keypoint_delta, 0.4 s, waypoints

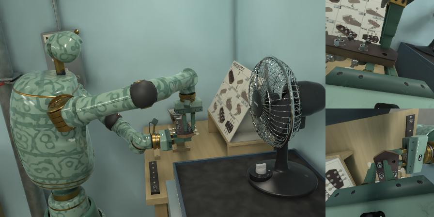R 66 519 1201, 0 100 -1, -99 -1 -15, 21. L 57 563 1202, 100 -1 8, 8 0 -100, 23. Base. Camera 735, -3 33 94, 100 9 0

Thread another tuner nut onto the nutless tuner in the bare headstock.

R499499499478501531523501469 L500500500497498522501498476 B500500500
